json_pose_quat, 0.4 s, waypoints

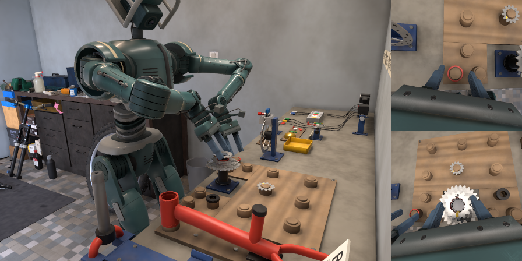R 385 -18 122, 54 10 -83, 17 -99 -1, 64. L 356 162 58, 44 -9 -90, -21 -98 0, 56. Base. Camera 777 -834 469, -50 82 -28, 86 51 -3
{"right": {"position": [0.385, -0.018, 0.122], "rotation": [0.028, -0.954, -0.080, -0.286], "gripper": 0.064}, "left": {"position": [0.356, 0.162, 0.058], "rotation": [0.022, 0.968, -0.101, 0.227], "gripper": 0.056}, "base": [0.000, 0.000, 0.000]}

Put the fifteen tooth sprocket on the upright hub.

{"right": {"position": [0.384, -0.018, 0.113], "gripper": 0.058}, "left": {"position": [0.356, 0.162, 0.036]}}
